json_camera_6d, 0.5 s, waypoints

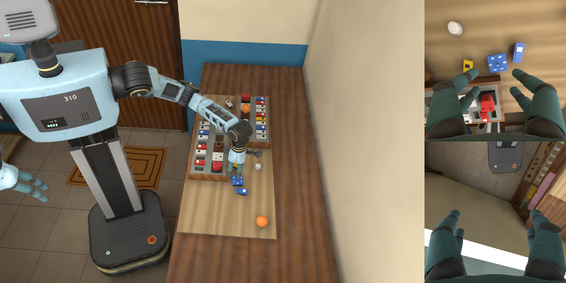R -505 148 803, 0 65 76, 95 -23 20, 112, tips 19 -66 131, 19 66 131, -19 66 131, -19 -66 131. L 96 108 1260, -1 65 76, -21 74 -64, 54, tips 18 35 131, 19 -35 131, -19 -35 131, -19 35 131. Base. Camera 1132, 0 -65 -76
{"right": {"position": [-0.505, 0.148, 0.803], "rotation": [-0.304, -0.723, 0.621, 0.953, -0.231, 0.198], "gripper": 0.112, "thumb": [0.019, -0.066, 0.131], "index": [0.019, 0.066, 0.131], "middle": [-0.019, 0.066, 0.131], "ring": [-0.019, -0.066, 0.131]}, "left": {"position": [0.096, 0.108, 1.260], "rotation": [0.979, 0.162, -0.126, -0.205, 0.742, -0.638], "gripper": 0.054, "thumb": [0.018, 0.035, 0.131], "index": [0.019, -0.035, 0.131], "middle": [-0.019, -0.035, 0.131], "ring": [-0.019, 0.035, 0.131]}, "base": [0.000, 0.000, 0.000]}

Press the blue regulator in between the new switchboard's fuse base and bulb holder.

{"right": {"position": [-0.505, 0.148, 0.803], "rotation": [-0.304, -0.723, 0.621, 0.953, -0.231, 0.198], "gripper": 0.112, "thumb": [0.019, -0.066, 0.131], "index": [0.019, 0.066, 0.131], "middle": [-0.019, 0.066, 0.131], "ring": [-0.019, -0.066, 0.131]}, "left": {"position": [0.105, 0.131, 1.274], "rotation": [1.000, 0.006, -0.002, -0.005, 0.759, -0.651], "gripper": 0.055, "thumb": [0.018, 0.036, 0.131], "index": [0.019, -0.035, 0.131], "middle": [-0.019, -0.035, 0.131], "ring": [-0.019, 0.035, 0.131]}, "base": [0.000, 0.000, 0.000]}
